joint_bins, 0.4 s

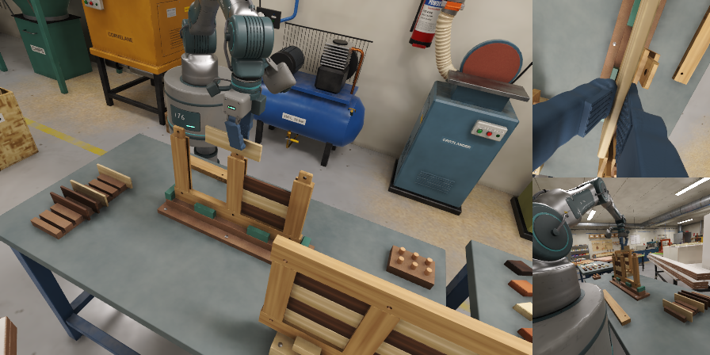R joints -41 48 55 -1 79 -49, 560 452 1125, -3 -4 -100, -100 1 3, 7. Torso joints 255. Base. Camera 1137 716 1535, -74 -24 -63, -39 92 10

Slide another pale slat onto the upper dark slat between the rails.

108 152 78 130 148 152 0 128 128 128 128
